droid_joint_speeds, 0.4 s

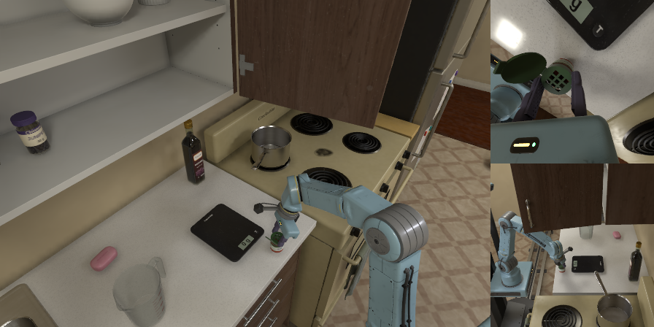R joints 30 11 7 109 2 65 75, 482 -117 977, 21 24 -95, 80 -60 3, 44. Torso joints 385. Camera 142 453 1809, 49 -60 -64, -78 -63 -1

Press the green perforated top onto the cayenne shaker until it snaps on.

[0.00, 0.00, 0.00, 0.01, 0.01, -0.02, 0.00, 0.18, 0.000]
